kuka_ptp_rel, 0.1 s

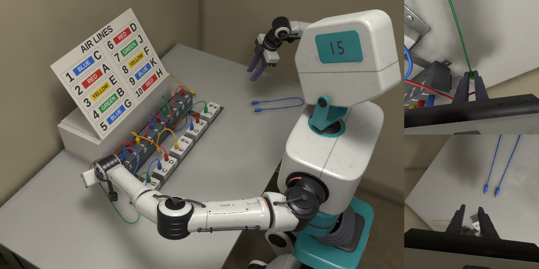R joints 135 80 -122 115 -89 81 -12, 455 -396 156, 34 0 -94, -67 70 -25, 36. L joints 98 41 -114 64 -75 41 -9, 715 293 56, 54 -21 -81, 45 89 7, 14. Torso joints 304. Base. Camera -19 857 1173, 34 -60 -72, -87 -50 1

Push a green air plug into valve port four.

R: PTP_REL {A1 -0.04, A2 0.00, A3 -0.03, A4 -0.12, A5 0.02, A6 -0.06, A7 -0.11}
L: PTP_REL {A1 3.48, A2 4.39, A3 -2.01, A4 8.00, A5 -5.45, A6 0.47, A7 0.79}
L: GRIP(0.5)
